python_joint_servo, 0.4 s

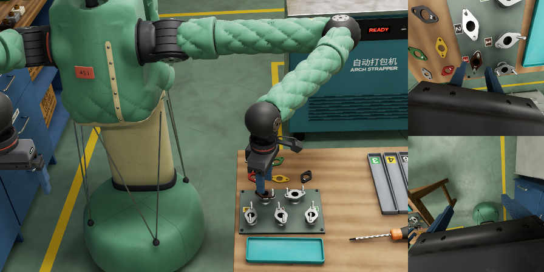R joints 112 22 -93 81 109 -98 60, 835 7 1087, 0 0 -100, 0 -100 0, 110. L joints -47 96 51 118 95 -91 101, 598 541 874, 0 0 -100, 93 -37 0, 42. Torso joints 482. Camera 1693 545 1889, -78 -11 -61, -7 99 -9
right.servo_j([1.950, 0.378, -1.623, 1.416, 1.902, -1.707, 1.051])
right.gripper.move(0.110)
left.servo_j([-0.828, 1.678, 0.898, 2.062, 1.659, -1.590, 1.770])
left.gripper.move(0.042)
torso.move(0.482)

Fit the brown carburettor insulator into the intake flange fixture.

left.servo_j([-0.844, 1.675, 0.871, 2.068, 1.635, -1.553, 1.770])
